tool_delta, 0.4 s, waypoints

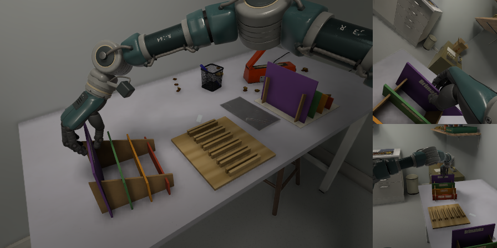R -252 387 422, -3 100 -3, -82 -4 -57, 16, tips 16 31 124, 21 62 125, 4 62 125, -12 63 121, -28 64 110. Base. Camera 544, -2 61 79, 100 4 0

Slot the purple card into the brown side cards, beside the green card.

R500504429500500500524t500486500i500514500m500515500r500515500l500512500 B500500500
